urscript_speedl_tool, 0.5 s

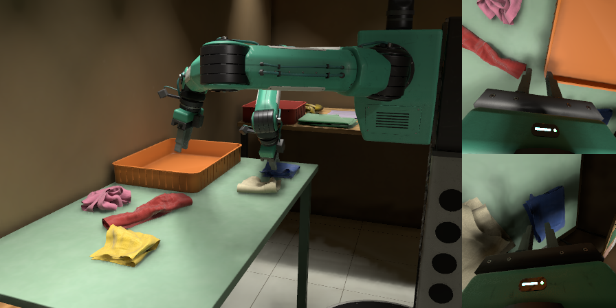R 149 433 1507, 21 81 54, 30 -58 75, 24. L -154 327 1332, -25 96 10, 37 0 93, 30. Base. Camera 489, 0 26 97, 100 1 0

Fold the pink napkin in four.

speedl(in_tool([0.021, 0.034, -0.056, 0.60, -0.01, -0.01]), a=5) # right
rq_move(198) # right
speedl(in_tool([0.000, 0.000, 0.000, 0.00, 0.00, 0.00]), a=5) # left
rq_move(185) # left
set_base([0.000, 0.000, 0.000])
